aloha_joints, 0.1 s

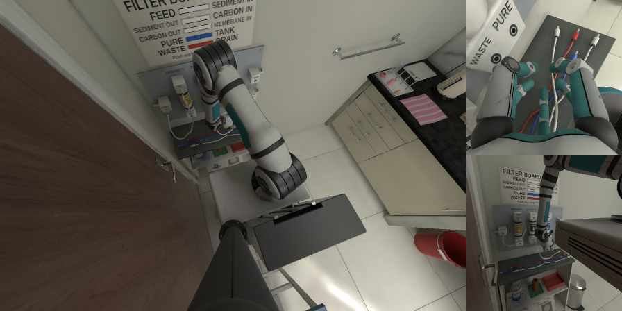R joints -17 59 113 76 -43 146, 575 -13 134, 45 -55 -71, -71 26 -65, 41, tips 0 -29 146, 27 -9 146, 16 23 147, -17 23 146, -27 -9 147. Torso joints 893. Base. Camera -4 170 1013, 34 -12 -93, -31 -95 0
[-0.298, 1.034, 1.966, 1.319, -0.743, 2.554, 0.26, 0.000, -0.029, 0.146, 0.027, -0.009, 0.146, 0.016, 0.023, 0.147, -0.017, 0.023, 0.146, -0.027, -0.009, 0.147, 0.893, 0.000, 0.000, 0.000]

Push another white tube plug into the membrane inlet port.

[-0.282, 1.084, 1.907, 1.407, -0.743, 2.617, 0.26, 0.000, -0.029, 0.146, 0.027, -0.009, 0.146, 0.016, 0.023, 0.147, -0.018, 0.024, 0.147, -0.027, -0.009, 0.147, 0.893, 0.000, 0.000, 0.000]
